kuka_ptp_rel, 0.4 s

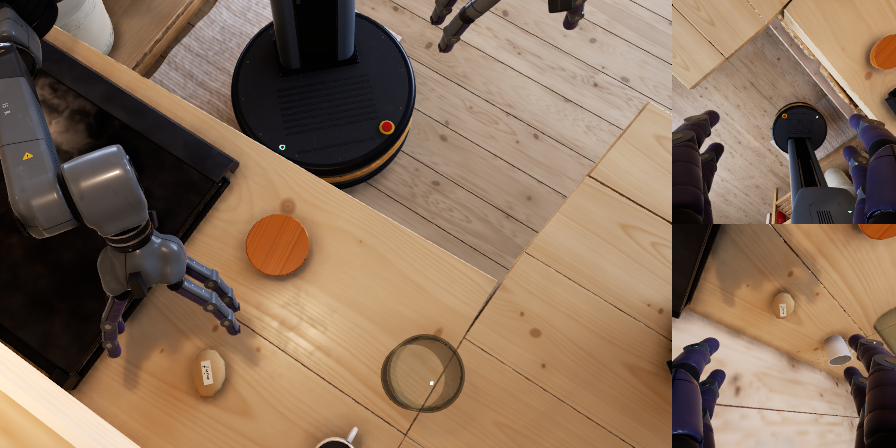R joints 81 59 -63 79 -108 76 109, 799 -360 207, 55 1 -83, 2 100 3, 151, tips 22 -87 176, 22 87 176, -22 87 176, -22 -87 176. L joints 154 46 -128 95 -49 100 -52, 504 180 386, 0 0 -100, 0 -100 0, 151, tips 22 88 176, 22 -88 176, -22 -88 176, -22 88 176. Torso joints 602. Camera 945 -141 1101, -27 5 -96, 20 98 -1

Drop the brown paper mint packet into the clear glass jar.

R: PTP_REL {A1 1.55, A2 -1.51, A3 -1.64, A4 -0.87, A5 -0.81, A6 -0.16, A7 -0.56}
